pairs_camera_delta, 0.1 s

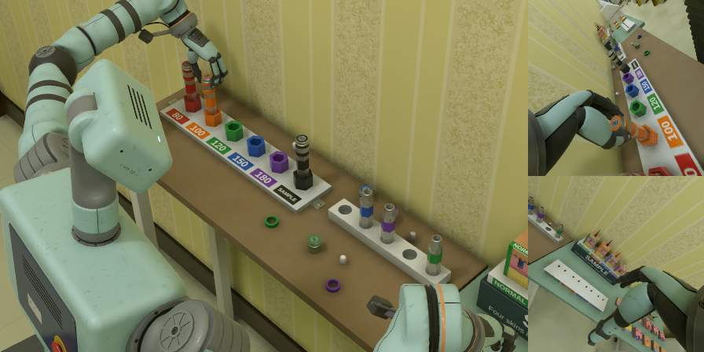R 251 233 1073, 5 74 67, 82 -41 39, 81, tips 13 -10 103, 18 89 104, 3 90 105. L -120 -205 1883, 6 74 67, -88 -28 39, 21, tips 13 -22 104, 20 -55 105, 5 -55 105. Base. Camera 1237, -5 -74 -67

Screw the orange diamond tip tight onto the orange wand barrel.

R: position x=+0 y=+1 z=+0 | L: position x=+1 y=+0 z=-1 rotation rx=+1.1 ry=+12.8 rz=+12.5 grip=-15 thumb thumb_x=+0 thumb_y=-10 thumb_z=-2 index index_x=-1 index_y=+4 index_z=-1 middle middle_x=+0 middle_y=+6 middle_z=-2 | base forward=+0 left=+0 turn_left=+0.0
